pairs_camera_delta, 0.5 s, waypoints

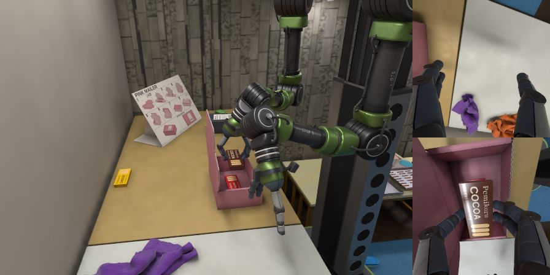R 107 69 1030, 3 90 43, 100 -7 7, 46, tips 0 -36 145, 12 27 146, -12 26 146. L 162 192 747, 4 90 43, 28 41 -87, 126, tips 0 75 146, 12 -74 146, -12 -74 147. Base. Camera 643, -4 -90 -43

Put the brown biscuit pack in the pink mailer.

R: position x=-1 y=+35 z=+7 rotation rx=-0.5 ry=-0.8 rz=-0.6 grip=-15 thumb thumb_x=+0 thumb_y=+4 thumb_z=+0 index index_x=+0 index_y=-2 index_z=+0 middle middle_x=+0 middle_y=-4 middle_z=-1 | L: position x=+0 y=+0 z=+0 rotation rx=+0.0 ry=+0.0 rz=+0.1 thumb thumb_x=+0 thumb_y=-1 thumb_z=+0 index index_x=+0 index_y=+0 index_z=+0 middle middle_x=+0 middle_y=+0 middle_z=+0 | base forward=+0 left=+0 turn_left=+0.0
